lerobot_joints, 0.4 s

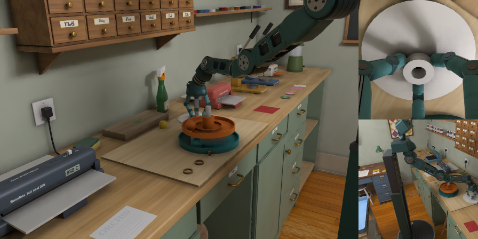R joints 9 49 38 20 -52 148, 682 -68 30, 0 0 -100, -96 -27 0, 41, tips 0 -29 152, 25 14 152, -25 14 152. Torso joints 751. Base. Camera -377 886 502, 74 -59 -33, -63 -77 -4
{"j1.pos": 9.1, "j2.pos": 49.1, "j3.pos": 38.1, "j4.pos": 19.8, "j5.pos": -51.7, "j6.pos": 148.0, "grip.pos": 27, "thumb_x.pos": 0.0, "thumb_y.pos": -28.6, "thumb_z.pos": 152.3, "index_x.pos": 25.0, "index_y.pos": 14.4, "index_z.pos": 151.9, "middle_x.pos": -24.6, "middle_y.pos": 14.2, "middle_z.pos": 152.5, "t1.pos": 750.8, "forward.pos": 0.0, "left.pos": 0.0, "turn_left.pos": 0.0}

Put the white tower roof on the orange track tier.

{"j1.pos": 9.2, "j2.pos": 48.5, "j3.pos": 40.9, "j4.pos": 19.2, "j5.pos": -53.7, "j6.pos": 148.8, "grip.pos": 14, "thumb_x.pos": 0.0, "thumb_y.pos": -8.6, "thumb_z.pos": 142.9, "index_x.pos": 0.4, "index_y.pos": 0.1, "index_z.pos": 138.5, "middle_x.pos": 1.0, "middle_y.pos": -1.2, "middle_z.pos": 137.6, "t1.pos": 750.9, "forward.pos": 0.0, "left.pos": 0.0, "turn_left.pos": 0.0}
